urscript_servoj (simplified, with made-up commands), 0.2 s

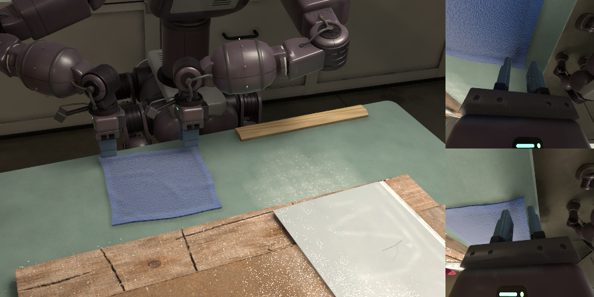R joints 38 78 -12 128 63 -85 142, 576 -345 736, 11 0 -99, -99 3 -11, 30. L joints 115 24 -85 99 68 -83 11, 584 -142 735, 12 -1 -99, -99 3 -13, 30. Torso joints 70. Camera 1673 -454 1546, -75 28 -59, 31 95 5
right: servoj([0.6568, 1.3554, -0.2116, 2.2331, 1.1074, -1.4809, 2.4738])
right: rq_move(175)
left: servoj([2.0082, 0.4147, -1.4916, 1.7302, 1.1915, -1.4453, 0.2000])
left: rq_move(173)
set_torso([0.070])

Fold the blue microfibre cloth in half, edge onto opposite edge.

right: servoj([0.6513, 1.3333, -0.2355, 2.2136, 1.0717, -1.4628, 2.4629])
left: servoj([1.9872, 0.3908, -1.5070, 1.6939, 1.1661, -1.4260, 0.1925])
